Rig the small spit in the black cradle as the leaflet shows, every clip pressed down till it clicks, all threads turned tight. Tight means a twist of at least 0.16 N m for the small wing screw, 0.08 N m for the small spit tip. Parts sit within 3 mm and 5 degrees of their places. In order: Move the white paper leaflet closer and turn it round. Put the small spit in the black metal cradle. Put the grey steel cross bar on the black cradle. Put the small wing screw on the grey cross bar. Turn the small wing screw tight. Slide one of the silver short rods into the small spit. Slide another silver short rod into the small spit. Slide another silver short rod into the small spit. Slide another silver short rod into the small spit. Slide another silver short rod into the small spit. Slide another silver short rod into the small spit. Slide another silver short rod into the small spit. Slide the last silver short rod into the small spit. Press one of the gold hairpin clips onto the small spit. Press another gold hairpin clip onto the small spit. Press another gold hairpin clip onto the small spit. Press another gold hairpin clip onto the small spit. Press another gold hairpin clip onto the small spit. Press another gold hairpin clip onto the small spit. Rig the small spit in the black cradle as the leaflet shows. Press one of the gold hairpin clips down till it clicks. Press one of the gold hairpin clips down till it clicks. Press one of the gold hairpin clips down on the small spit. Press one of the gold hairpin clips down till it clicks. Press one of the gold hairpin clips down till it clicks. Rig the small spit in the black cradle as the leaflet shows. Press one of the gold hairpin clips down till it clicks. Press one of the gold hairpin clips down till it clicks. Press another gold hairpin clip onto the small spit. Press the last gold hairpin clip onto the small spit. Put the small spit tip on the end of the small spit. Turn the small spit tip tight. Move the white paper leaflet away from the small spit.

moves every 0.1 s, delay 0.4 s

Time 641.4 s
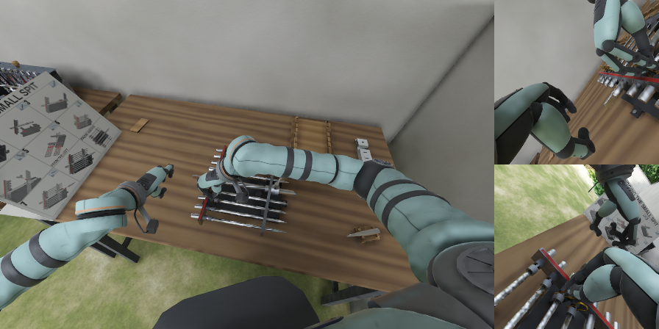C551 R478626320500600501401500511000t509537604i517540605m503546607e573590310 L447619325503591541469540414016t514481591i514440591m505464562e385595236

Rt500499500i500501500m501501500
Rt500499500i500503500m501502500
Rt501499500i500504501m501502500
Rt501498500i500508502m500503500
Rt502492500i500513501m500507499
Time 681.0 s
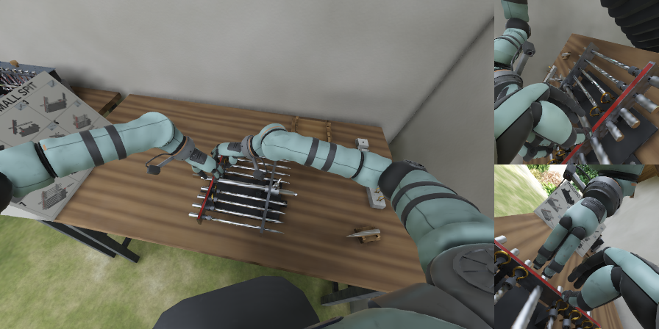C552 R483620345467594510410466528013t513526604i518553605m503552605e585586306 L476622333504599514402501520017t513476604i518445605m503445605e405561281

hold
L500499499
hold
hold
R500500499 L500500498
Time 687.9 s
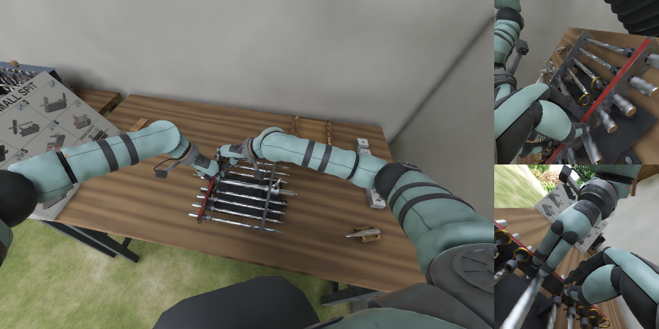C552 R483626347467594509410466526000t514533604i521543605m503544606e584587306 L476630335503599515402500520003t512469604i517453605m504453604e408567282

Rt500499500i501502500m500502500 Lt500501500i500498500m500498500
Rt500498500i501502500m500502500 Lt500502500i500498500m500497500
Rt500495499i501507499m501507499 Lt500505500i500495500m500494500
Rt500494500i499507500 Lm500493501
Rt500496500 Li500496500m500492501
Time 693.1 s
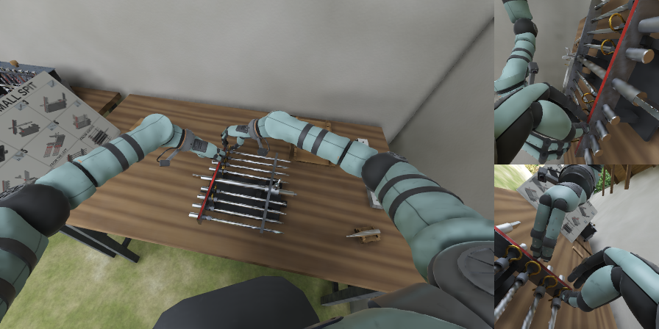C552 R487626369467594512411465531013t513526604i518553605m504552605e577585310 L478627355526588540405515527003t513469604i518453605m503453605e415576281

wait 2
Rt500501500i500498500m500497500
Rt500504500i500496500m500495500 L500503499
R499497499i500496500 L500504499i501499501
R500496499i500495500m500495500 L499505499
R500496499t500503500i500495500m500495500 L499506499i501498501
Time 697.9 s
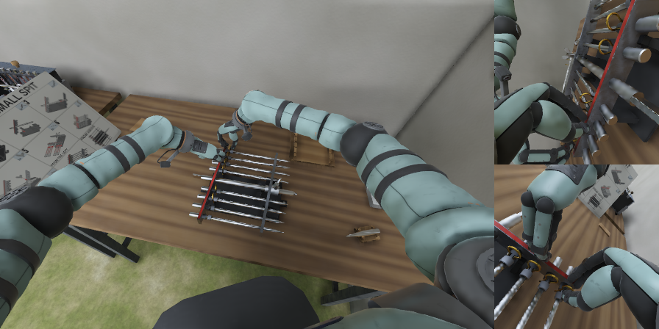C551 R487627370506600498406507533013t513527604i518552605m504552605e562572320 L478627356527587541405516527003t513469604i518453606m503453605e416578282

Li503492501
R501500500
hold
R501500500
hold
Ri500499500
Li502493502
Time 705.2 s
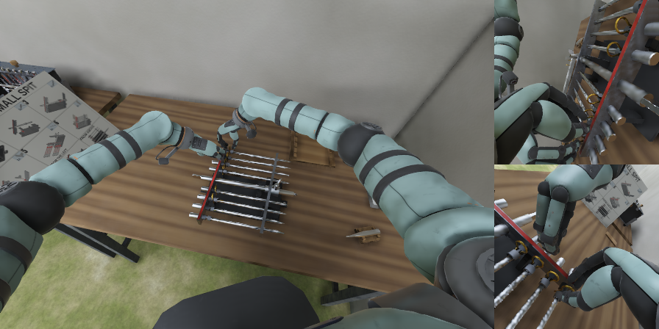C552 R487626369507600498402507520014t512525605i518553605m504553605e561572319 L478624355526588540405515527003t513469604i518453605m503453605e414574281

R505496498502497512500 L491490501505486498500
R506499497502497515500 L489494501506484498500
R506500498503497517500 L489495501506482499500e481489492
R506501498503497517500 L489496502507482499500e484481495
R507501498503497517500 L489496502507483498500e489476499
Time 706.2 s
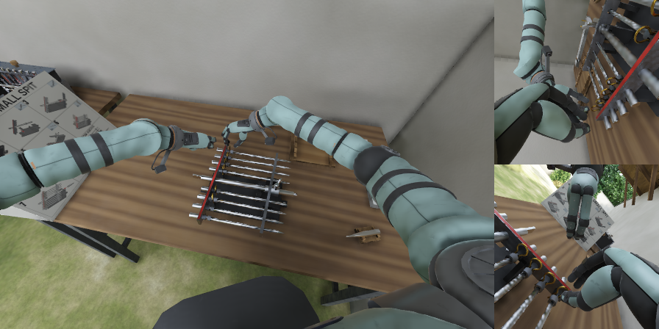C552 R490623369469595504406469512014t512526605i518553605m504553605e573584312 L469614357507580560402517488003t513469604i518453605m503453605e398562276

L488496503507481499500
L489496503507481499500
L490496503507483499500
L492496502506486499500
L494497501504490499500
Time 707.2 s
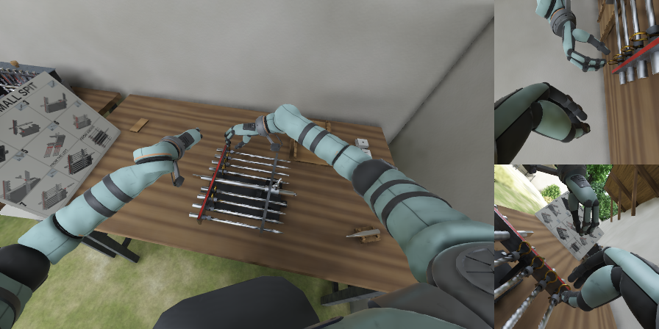C552 R490624369458591504410458509014t512526605i518553605m504553605e573589309 L458611361471566569426531440003t513469604i518453605m503453605e405595262

hold
R500500498501499500500
R501501498
R501502499500499500500
R500502499
R500501498500502500500
R500500498500505500500
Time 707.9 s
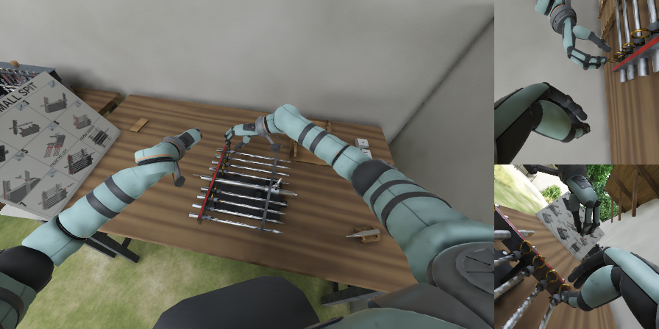C552 R490625369458591504410458508014t512526605i518553605m504553605e573589309 L458611361470566569427531439003t513469604i518453605m503453605e405596262

R500499497500507500500
R500499497500508500500
R499499498500508500500e508499499
R499499498500506500500
R500499498500503500500
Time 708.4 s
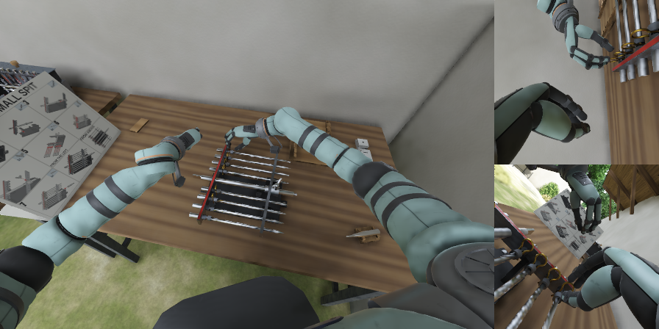C552 R490626369458590506410457512014t512526605i518553605m504553605e573590308 L458611361470566569427531439003t513469604i518453605m503453605e405596262

hold
hold
hold
R499500499
R499501499500499500500
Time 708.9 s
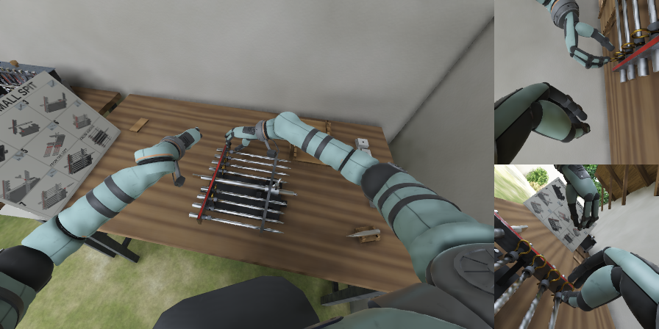C552 R490626368459590510412457521015t512526605i518553605m504553605e578590307 L458611361470566569427531439003t513469604i518453605m503453605e405596262

hold
R500501499m500499500
hold
hold
Rm500498500
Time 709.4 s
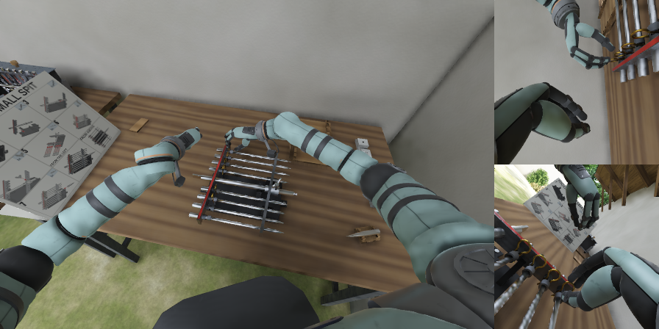C552 R490626368458590510412457520015t512526605i518553605m503553605e578590307 L458611361470566569427531439003t513469604i518453605m503453605e405596262

hold
R500502499
hold
R500503498m500498501
hold
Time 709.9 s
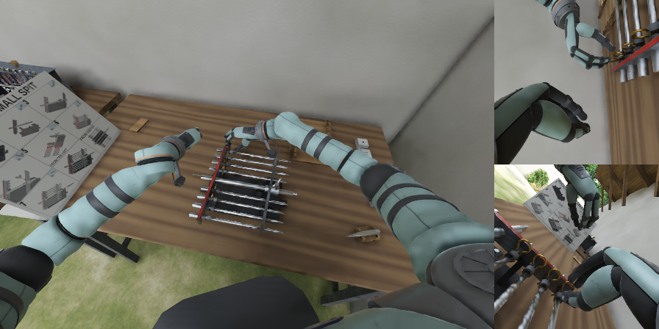C552 R490626368458590510412457520015t512525605i518553605m503553605e577590307 L458611361470566569427531439003t513469604i518453605m503453605e405596262

hold
Rm500497500
hold
Ri500499500
Rm501496499
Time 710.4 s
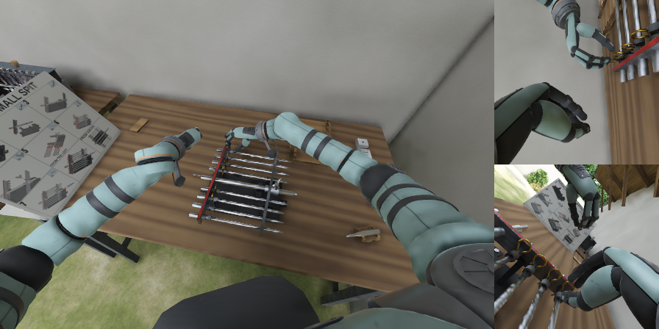C552 R490626369458590510412457520015t512525605i518553605m503554606e577590307 L458611361470566569427531439003t513469604i518453605m503453605e405596263

hold
R501503498
R501503497m501496500
hold
R501504498500501499500
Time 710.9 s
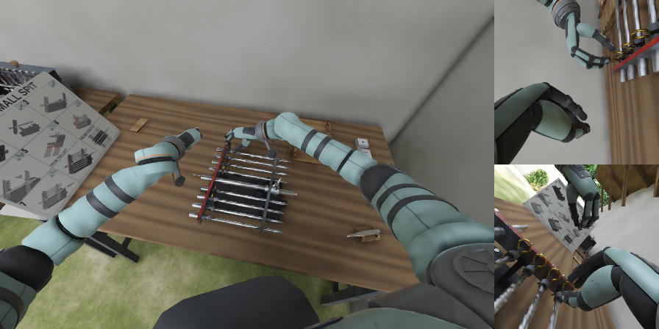C552 R490626369458590510412457520015t512525605i518553605m503553605e577590307 L458611361470566569427531439003t513469604i518453605m503453605e405596263

R501505498
hold
hold
hold
R499502498
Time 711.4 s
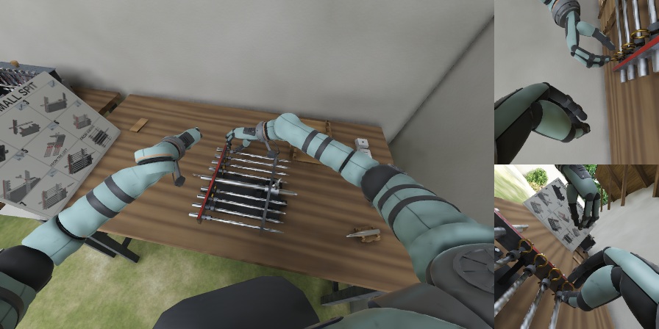C552 R491626368458590511412457521014t512525605i518552605m504553605e578591307 L458611361470566569427531439003t513469604i518453605m503453605e405596263

R499500498m500497499
R500497498
R500494498
R499492498
R500492498
Rm500501500
Rm500502501
hold
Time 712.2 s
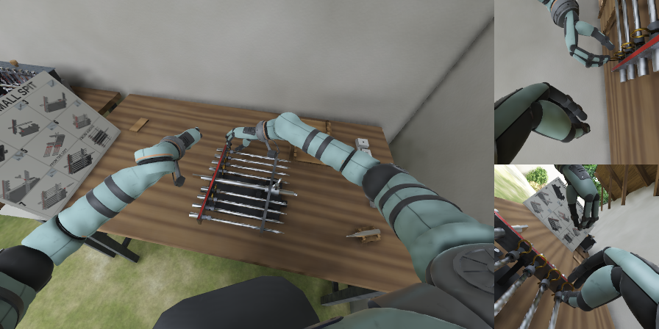C552 R491626368459590511412457521014t512525605i518552605m504553606e579590307 L458611361470566569427531439003t513469604i518453605m503453605e405596262

hold
R500496499
R499493498
R498491493
R498491487
R496493479500501500500
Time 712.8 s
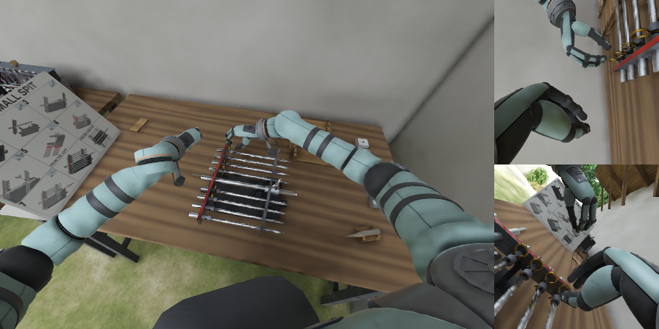C552 R491624368459590511412457521014t512525605i518552605m504552606e579589307 L458611361470566569427531439003t513469604i518453605m503453605e405596262

R494496471
R494498468499501500500
R494498468499501500500
R494500472
R495502478500501500500
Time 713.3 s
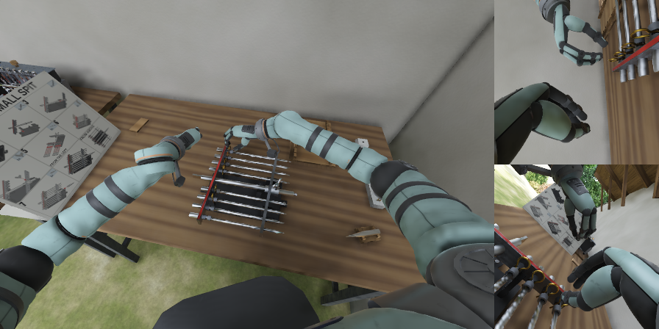C552 R489621363459591511412458522014t512525605i518552605m504552606e583587307 L458611361470566569427531439003t513469604i518453605m503453605e405596262

R497504488
R499506495
R499505498
R499503498
hold
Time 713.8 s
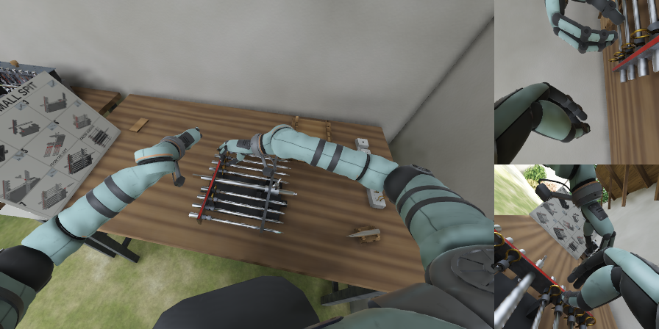C552 R487621348459591512413458524014t512525605i518552605m504552606e589588304 L458611361470566569427531439003t513469604i518453605m503453605e405596262

R500499499
hold
hold
R500499499500501500500
R500501498500502500500
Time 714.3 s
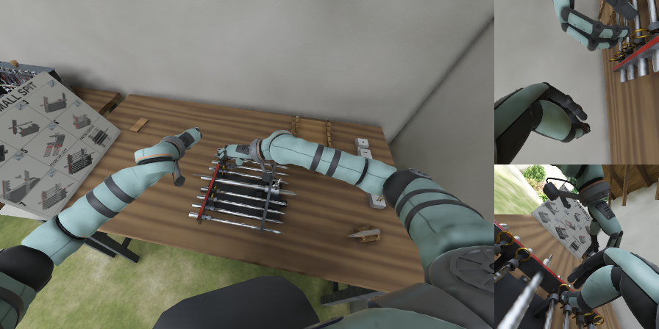C552 R486624347459591512413458524014t512525605i518552605m504552606e589589303 L458611361470566569427531439003t513469604i518453605m503453605e405596262

R500501498
R500501498500501500500
R499501499500499500500
R499500499500498500500
R499500499500497500500
R499499498500497500500e498495504
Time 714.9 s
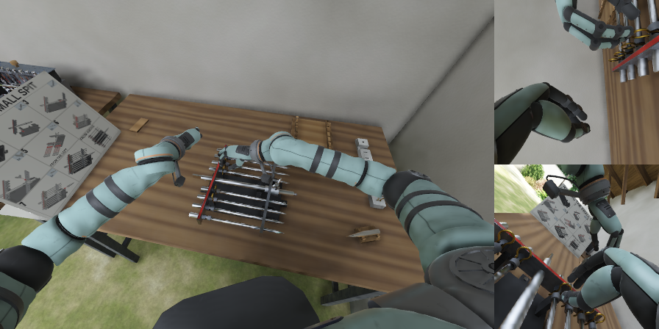C552 R486625347459591512413458526014t512525605i518552605m504552606e589590302 L458611361470566569427531439003t513469604i518453605m503453605e405596262

R499499498500498500500
hold
R500500499
hold
Rm499500499
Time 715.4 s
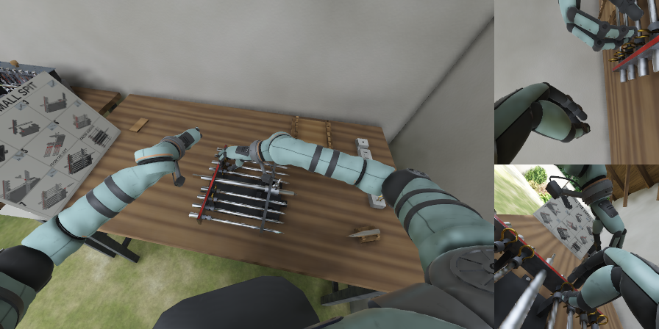C552 R486626346459591510412458523014t512525605i518552605m504552606e588589303 L458611361470566569427531439003t513469604i518453605m503453605e405596262

hold
Ri500501500
R499499498500499500500
R499499499500497500500
R500500499500496500500
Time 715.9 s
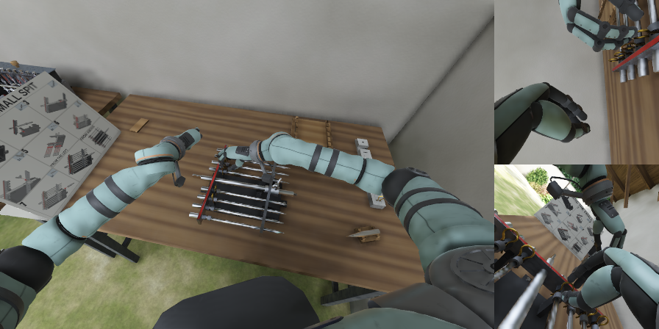C552 R486626347459591510412457522014t512525605i518552605m504553605e588589303 L458611361470566569427531439003t513469604i518453605m503453605e405596262

R500500499500496500500m501500501
R500500499500497500500
Ri500499500
hold
R500501499
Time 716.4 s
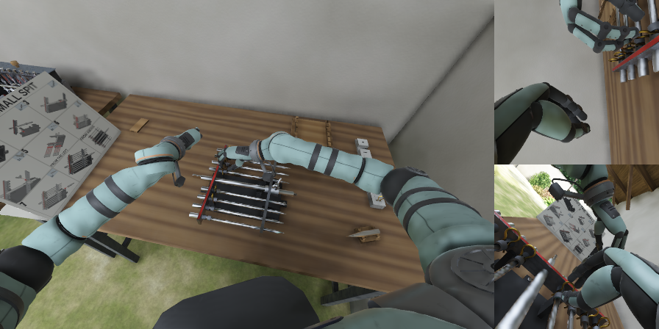C552 R486626346458590509411457519015t512525605i518553605m503553605e587589304 L458611361470566569427531439003t513469604i518453605m503453605e405596262

Rm500498500
hold
hold
Rm500497500
R500501498500501499500
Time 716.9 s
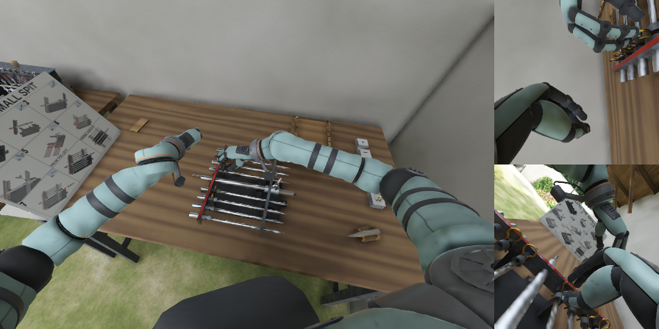C552 R486626347458590508411457516015t512525605i518553605m504554605e587589304 L458611361470566569427531439003t513469604i518453605m503453605e405596262

R500502498500502499500
R501502498
R501503498m500497499
hold
hold
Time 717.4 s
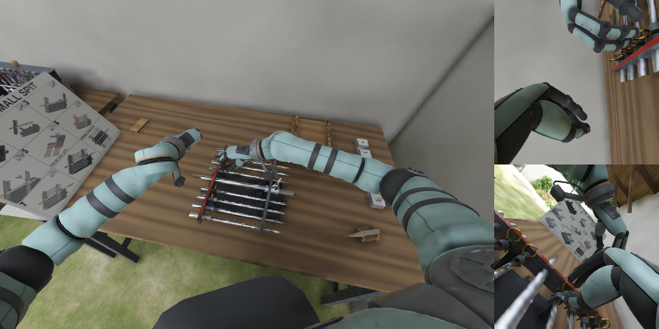C551 R486626347458590508411457517015t512525605i518553606m503554606e587589304 L458611361470566569427531439003t513469604i518453605m503453605e405596262

Ri500499499
hold
hold
Rm501498501
Ri499500500
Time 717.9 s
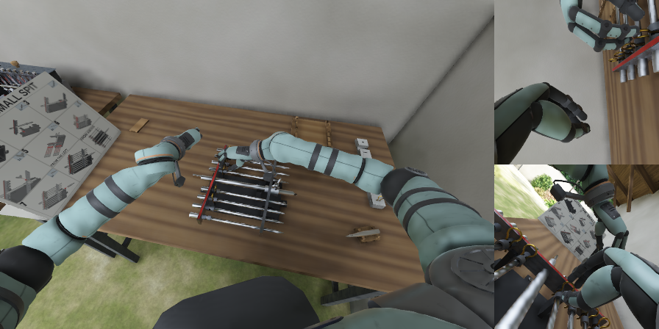C551 R486626347458590509411457518014t512525605i518553605m503553605e587589304 L458611361470566569427531439003t513469604i518453605m503453605e405596263

L499499497
R500501498 L498499492
Ri500501501 L498498488
R499500499500499500500m500499501 L497498485
R499499499500496499500 L496499483
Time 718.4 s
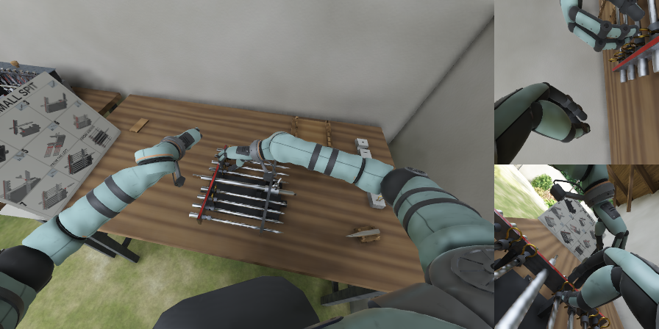C551 R486626347458590509411457518014t512525605i518552605m504552605e587589304 L458611361470566569427531439003t513469604i518453605m503453605e405596263

R500500500499494499500 L496499482
R500499500499495500500 L497498483
R500497499500497500500 L498499486
R500495499 L499499491
R499495499500499500500 L499498496
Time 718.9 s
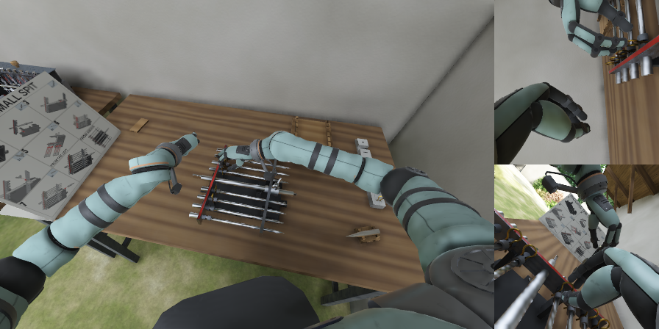C552 R486626347458590508411457515014t512525605i517553606m504552606e587589304 L456611355470566569427531439003t513469604i518453605m503453605e402598258

R499496499m499501499
R500497499
hold
Rm500501500
hold
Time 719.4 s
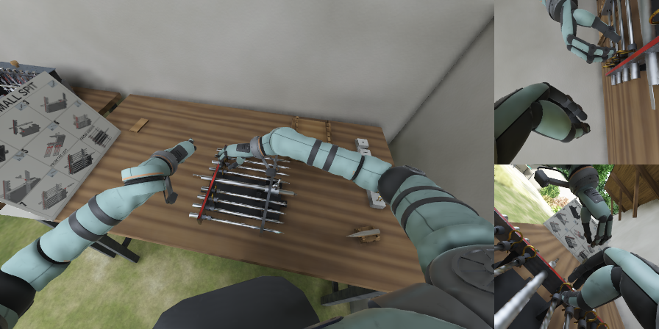C552 R486625347458591505410458511014t512525605i517553606m504551606e586589305 L455611349470566569427531439003t513469604i518453605m503453605e400600253

Rt500499500i501501500m500502500
R500498498500502499500
R500498498500504498500m500502500
R500498498499507495500t500499500i500501500
R499497497498509493500e502483510
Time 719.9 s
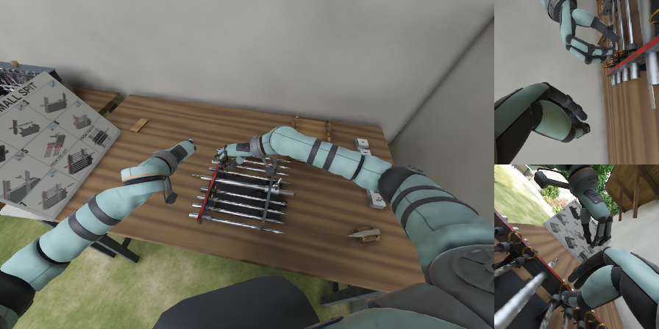C552 R486625347458591504410458510015t512525605i517553606m503552605e586589305 L455611349470566569427531439003t513469604i518453605m503453605e400600253

R499496497497511493500
R499497497497512493500
R499497498498511493500
R499497498498509494500
R500498498499506497500
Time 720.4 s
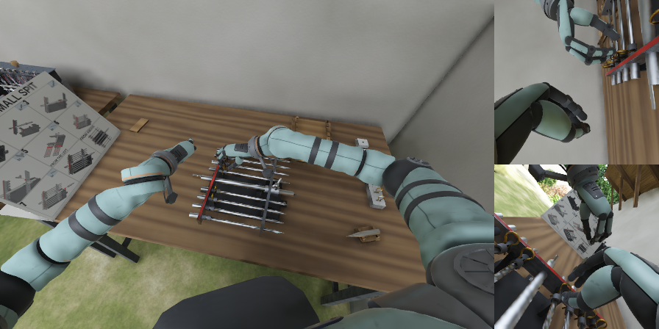C552 R486624346465593507409464520017t512524605i518554606m503555605e587584307 L455611349470566569427531439003t513469604i518453605m503453605e400600253

R500499498500503498500
hold
hold
R500500500500497500500
R501502501500494500500
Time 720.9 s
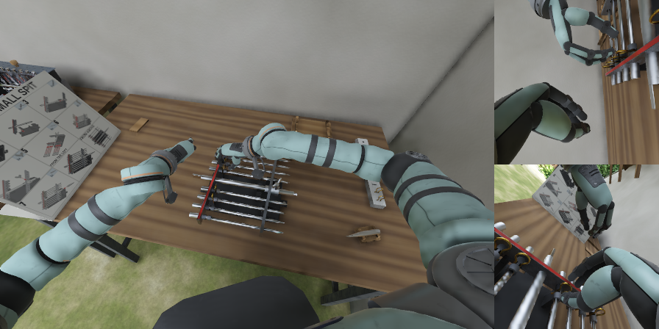C552 R486624346476597509411475538018t512524605i518555606m503555605e586582308 L455610349470566569427531439003t513469604i518453605m503453605e400600253

R501502500
R500501500500498500500
R500501499500497500500
R500501499500496500500
R501501499500494500500
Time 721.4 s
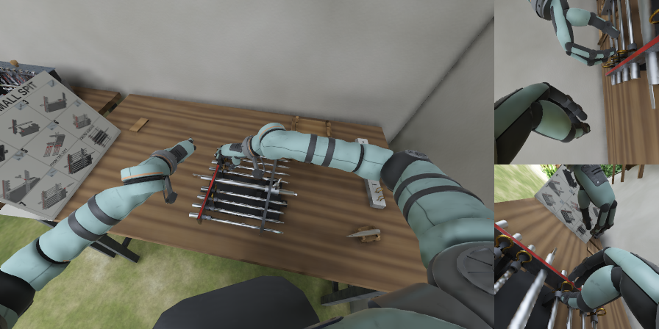C552 R486624346477597508409476534018t512524605i518555606m503555605e586581309 L455610349470566569427531439003t513469604i518453605m503453605e400600253

R501501500500492500500
R501501500500492500500m501500501
R501501500500493500500e497495503
hold
hold
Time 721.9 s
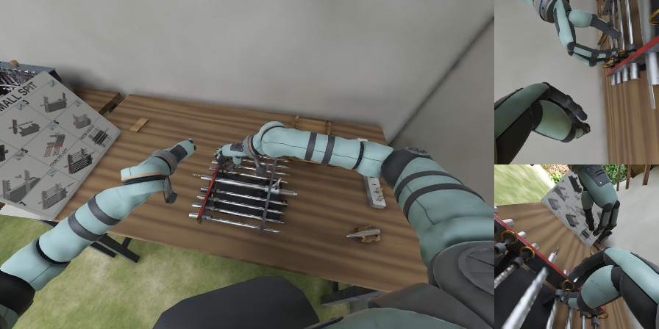C552 R486625346476597506407476528018t512524605i518555606m503554605e586580310 L455610349470566569427531439003t513469604i518453605m503453605e400600254

Rm500501502
hold
Rm500502502
R499502499499498499500
R499503499499497499500m499502501
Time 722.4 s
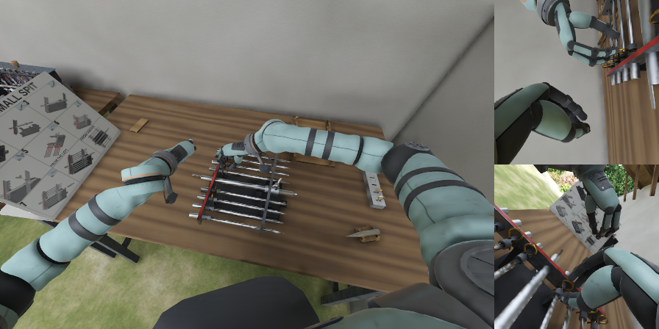C551 R487625347475597504405475519017t512524605i518555606m504554605e585578311 L455611349470566569427531439003t513469604i518453605m503453605e400600254

R499505499
R500506498
R500507497
R500508497m501498501
Rm501498500
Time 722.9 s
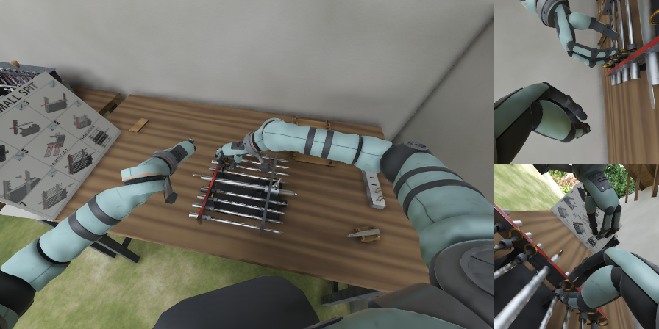C551 R486625347475597503405475517018t512524605i518555606m504555606e584578312 L455611349470566569427531439003t513469604i518453605m503453605e400600254

R501504499m501497500
R501500500m501497499
R501496500
R501493499
R500490498i499499499
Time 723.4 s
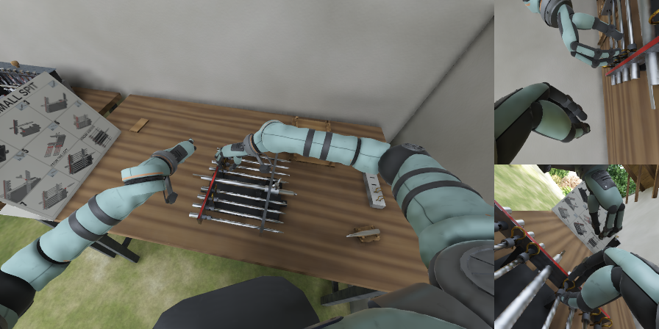C551 R486627347475597503405475516019t512524605i518555606m503557606e584579312 L455611349470566569427531439003t513469604i518453605m503453605e400600254

R500492498
Ri500500499m499500500
Ri500501501m499501500
hold
hold
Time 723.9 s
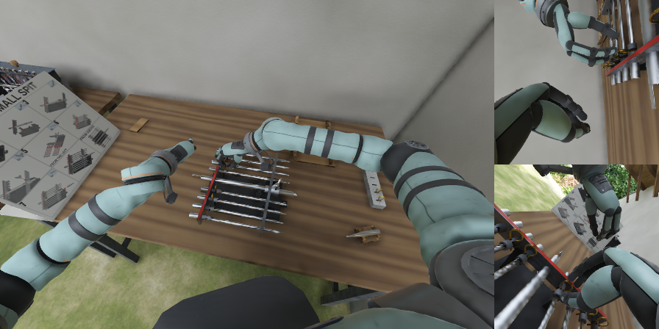C552 R486624346476597503404476516017t512524605i518554605m504554605e585577311 L455611349470566569427531439003t513469604i518453605m503453605e400600253

hold
R500496498 L498500495500499498500
R499493496 L496501491500499495500
R498493489501498501500 L492503484499499492500
R497493481501497502500 L489505478498498489500
R495495473501496503500 L487506475498497486500
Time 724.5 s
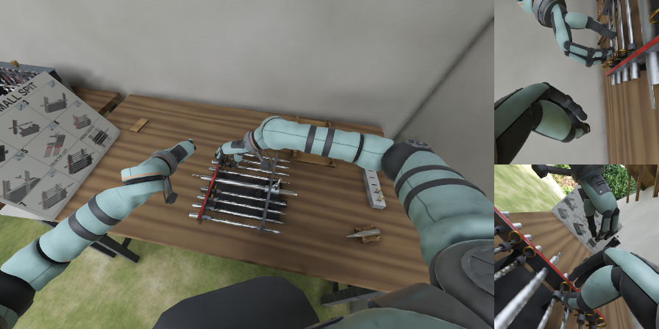C552 R487624346476597503404476516018t512524605i517555606m503555605e585577312 L455611349470566569427531439003t513469604i518453605m503453605e400600253

R494498467501495504500 L487506474498497486500
R494499466500494504500 L486507474498497486500
R495499467500494504500 L487507475497497486500
R495500469500495504500 L487507476497497486500
R496501473500496503500 L488506477498497488500
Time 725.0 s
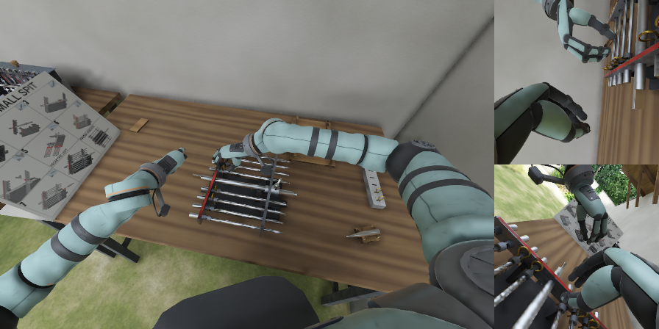C552 R485621339473596503404473512018t512524605i517555606m503555605e587577311 L451614340480572567436542436003t513469604i518453605m503453605e396604242

R497504483 L491504483499498491500
R498505492500499501500 L495502490499499494500
R500505497 L498501495
R501504499
hold
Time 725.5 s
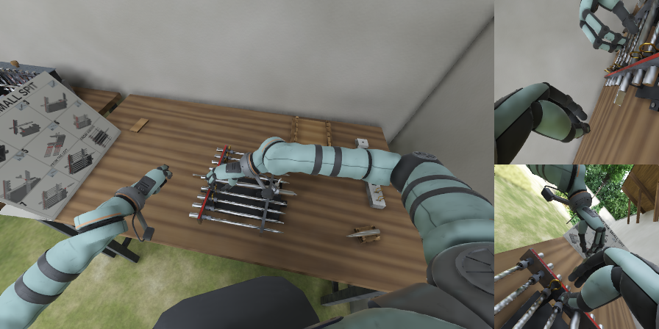C551 R482622322466594501406466503018t512524605i517555606m503555605e590582307 L444618326496578562452553430003t513469604i518453605m503453605e392606224

hold
hold
hold
hold
L501499500
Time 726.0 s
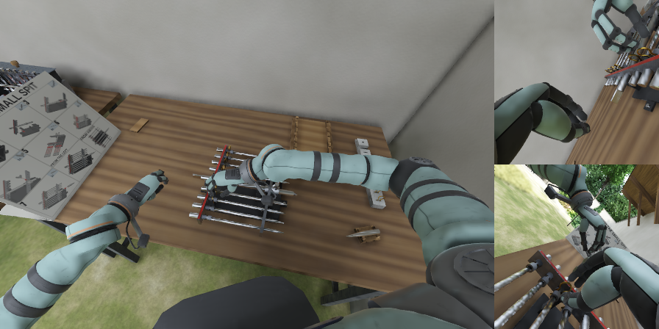C551 R482624320466594501406466502018t512524605i517555606m503555605e590584306 L443619324500579562456555429003t513469604i518453605m503453605e392606220

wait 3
R499500498500499500500
R499501498500498500500
R499501499501498500500
R500501499
R500501499500501500500
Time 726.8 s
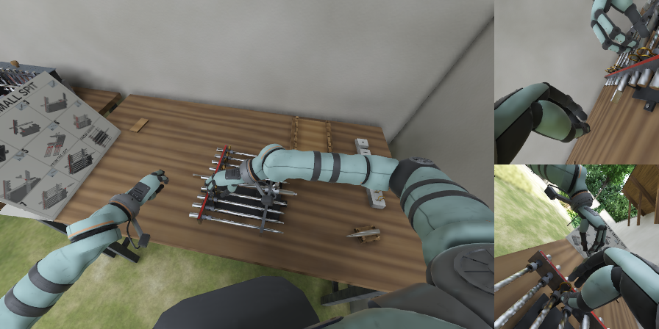C551 R482624320466594501406466502018t512524605i517555606m503555605e590584306 L443619324500579562456555429003t513469604i518453605m503453605e392607220

R501501499500503500500
R501500498500505500500
R500499497500507500500
R500499497500508500500m501500500
R500499498500508500500
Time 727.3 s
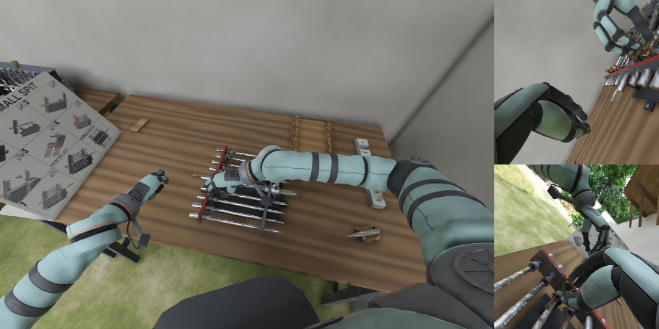C551 R481626320466594501406466501018t512524605i517555606m503555605e589584306 L443619324500579562456555429003t513469604i518453605m503453605e392607220

R500499499500507500500
R500499499500505500500
R500499498500503500500
Rm500499500
hold
